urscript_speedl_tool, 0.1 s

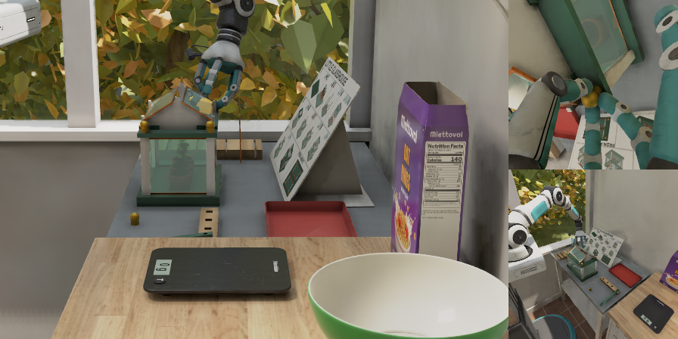R -95 415 1986, -21 87 -45, 96 28 9, 13, tips 0 -15 146, 90 -29 144, 7 10 145, -10 12 146, -90 -29 145. Base. Camera 594, 0 28 96, 100 -1 0

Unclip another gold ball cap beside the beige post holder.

speedl(in_tool([-0.009, -0.013, -0.012, -0.32, 0.30, 0.05]), a=5)
rq_move(255)
set_thumb([-0.010, -0.010, 0.012])
set_index([0.000, 0.000, 0.000])
set_middle([0.017, 0.010, 0.017])
set_ring([0.000, 0.000, 0.000])
set_little([0.000, 0.000, 0.000])
set_base([0.000, 0.000, 0.00])
